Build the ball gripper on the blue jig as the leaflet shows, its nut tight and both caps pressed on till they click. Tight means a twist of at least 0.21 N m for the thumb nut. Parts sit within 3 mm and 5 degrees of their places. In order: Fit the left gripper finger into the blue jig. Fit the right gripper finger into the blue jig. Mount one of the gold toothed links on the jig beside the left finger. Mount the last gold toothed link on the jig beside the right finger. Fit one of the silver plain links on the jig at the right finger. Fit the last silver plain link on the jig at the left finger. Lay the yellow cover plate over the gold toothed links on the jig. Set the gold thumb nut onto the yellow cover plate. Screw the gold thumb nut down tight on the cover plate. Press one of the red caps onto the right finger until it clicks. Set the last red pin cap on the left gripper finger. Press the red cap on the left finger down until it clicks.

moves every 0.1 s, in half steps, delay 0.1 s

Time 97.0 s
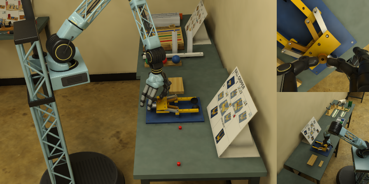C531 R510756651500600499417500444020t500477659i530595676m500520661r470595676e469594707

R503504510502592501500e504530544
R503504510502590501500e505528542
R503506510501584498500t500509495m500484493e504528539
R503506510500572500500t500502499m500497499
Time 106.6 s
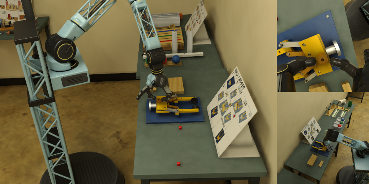C531 R510758651500600500410500544035t500470657i530619661m500529660r470620661e471603720

R498500499498424499500
R500500500498416499500r500501499
R500500500500412500500
R501498498500410500500
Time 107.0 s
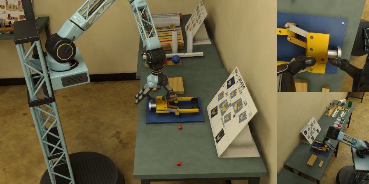C531 R510758651500600500400500492036t500469657i530625657m500529660r470623659e471599715

R501498498500410500500
R500498500500408500500
R501500498500406500500
R501500498501406498500e496478454
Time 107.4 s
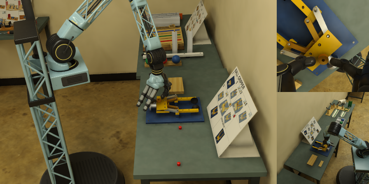C531 R510758651500600500428500431036t500469657i530624657m500529660r470623659e470593705

R500500500501404498500
R500500500498402499500
R503498499498400499500
R502498501500398500500
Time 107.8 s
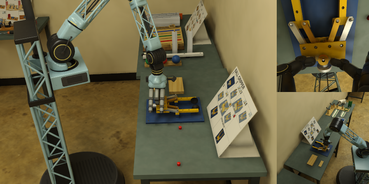C531 R511758651500600500493500400036t500469657i530624657m500529660r470623659e469589695

R499500502500396500500
R500500500500394500500
R500500500500392500500
R500498500500386500500
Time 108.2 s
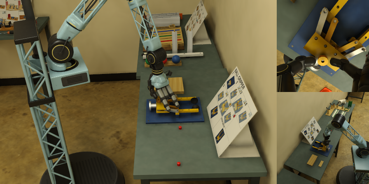C531 R511758651500600499566499425036t500469657i530624657m500529660r470623659e468585683

R499498502500384500500
R499500502500384500500
R500500500500382500500
R500498500500382500500
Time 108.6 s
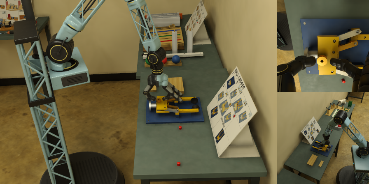C531 R511758652500600500600500502036t500469657i530624657m500529660r470623659e466583670

R498498499500384500500
R497500501500384500500
R497502501500384500500
R498500499499382502500e494502456
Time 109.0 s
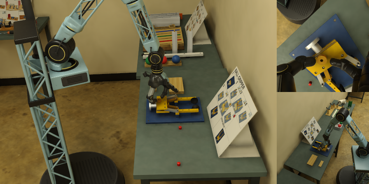C531 R511758652500600500561500579036t500469657i530624657m500529660r470623659e465582659

R498500499499382502500
R499500502500384500500
R498500499500384500500
R499500497500384500500
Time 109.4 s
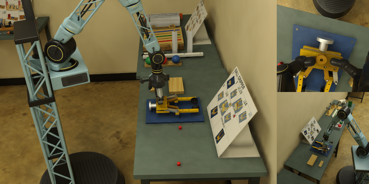C531 R511758652500600500476500597036t500469657i530624657m500529660r470623659e463582648

R498500499500384500500
R499500497500386500500
R501500498500402500500t500504500m500496500
R500500500502426501500t500505500m500495500e496510463
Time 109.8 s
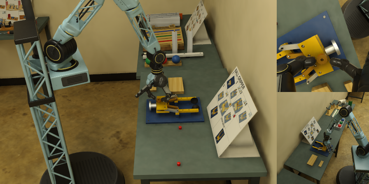C531 R510758652500600499410500543036t500469657i530624657m500529660r470623659e461584636

R500500500500454500500
R500500500500482500500t500503500m500495500
Rt500502500
R500500500t500502500
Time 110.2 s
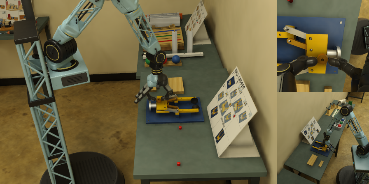C531 R510758652500600500400500506027t500474658i530624657m500524660r470623659e460585631

Rt500499500m500499500
R500500500500516500500t500501499i500499501m500495498r500500499
R500500500500540500500i500496503r500498502
R499500502500568500500t500503499i500495504m500494498r500497503
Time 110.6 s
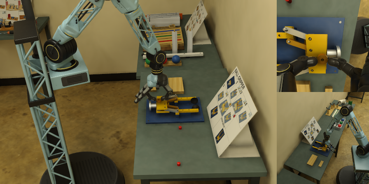C531 R510758652500600500401500511025t500474658i530624657m500522660r470623659e461585631

R501500503500594500500i500496504r500498501
R501500503500610500500i500494505m500496499r500499501
R500502500500616500500i500494505r500498501
R500502500500618500500i500496503r500496503
